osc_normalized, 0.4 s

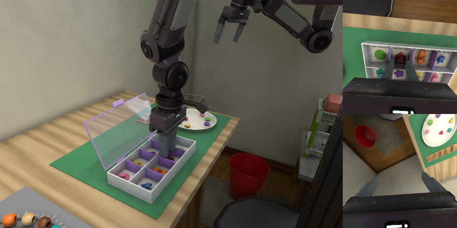R 377 -73 1066, 26 -4 -97, 26 97 2, 110. L 291 411 825, 1 0 -100, -14 99 0, 29. Camera -19 819 1169, 54 -73 -42, -79 -61 3

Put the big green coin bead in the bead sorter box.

[-0.002, 0.000, 0.001, 0.000, 0.000, 0.000, -1.00, 0.035, -0.348, 0.264, 0.003, 0.001, 0.077, 0.48]
